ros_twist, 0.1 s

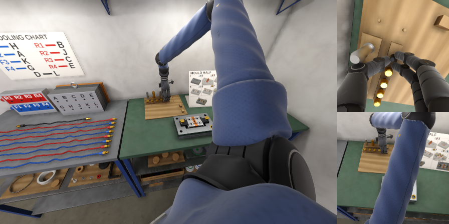R 751 -631 43, -6 2 -100, -95 32 6, 5, tips 0 -17 177, 15 13 178, -15 8 178. Base. Head -44 40. Camera 117 -66 608, 55 -52 -65, -69 -72 0

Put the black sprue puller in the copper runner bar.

twist: {linear: {x: 0.002, y: 0.000, z: 0.025}, angular: {x: 0.00, y: 0.00, z: 0.00}}
gripper: {position: 0.000}
thumb: {thumb_x: 0.000, thumb_y: 0.015, thumb_z: -0.006}
index: {index_x: 0.000, index_y: -0.010, index_z: -0.005}
middle: {middle_x: 0.000, middle_y: -0.012, middle_z: -0.005}
cmd_vel: {linear: {x: 0.000, y: 0.000}, angular: {z: 0.00}}
head: {pan: 0.00, tilt: 0.00}
